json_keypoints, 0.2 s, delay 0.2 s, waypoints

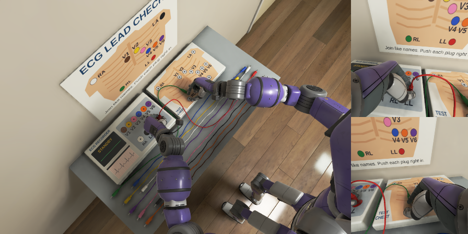R 616 -94 62, 21 53 -82, 93 -38 0, 6, tips 15 32 125, 16 62 126, 6 44 74, -10 40 66. L 652 71 77, 21 -54 -82, -93 -37 0, 4, tips 15 -33 124, 16 -61 126, 7 -44 74, -10 -40 66. Base. Camera 401 243 1054, 20 -21 -96, -75 -66 -1
{"right": {"points": [590.7, -158.0, 160.7, 604.1, -89.4, 62.3, 628.5, -99.3, 62.2], "thumb": [14.5, 31.6, 124.7], "index": [15.8, 62.0, 125.5], "middle": [6.5, 43.7, 74.2], "ring": [-9.7, 40.2, 65.7]}, "left": {"points": [626.1, 135.9, 174.8, 640.4, 66.9, 76.9, 663.0, 75.9, 76.8], "thumb": [15.3, -32.8, 124.3], "index": [15.6, -60.7, 126.0], "middle": [6.6, -43.5, 73.8], "ring": [-10.0, -40.3, 65.8]}, "base": [0.0, 0.0, 0.000]}

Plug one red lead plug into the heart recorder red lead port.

{"right": {"points": [590.8, -158.1, 159.7, 604.3, -89.5, 61.3, 628.7, -99.4, 61.2], "thumb": [14.7, 31.6, 124.7], "index": [16.3, 62.6, 125.8], "middle": [6.4, 43.7, 74.2], "ring": [-9.8, 40.5, 65.4]}, "left": {"points": [626.8, 136.3, 174.9, 642.6, 67.9, 77.0, 662.1, 75.7, 77.0], "thumb": [16.8, -51.0, 118.3], "index": [18.6, -40.2, 119.4], "middle": [6.6, -43.5, 71.8], "ring": [-10.0, -40.3, 63.8]}, "base": [-0.1, 0.1, 0.000]}
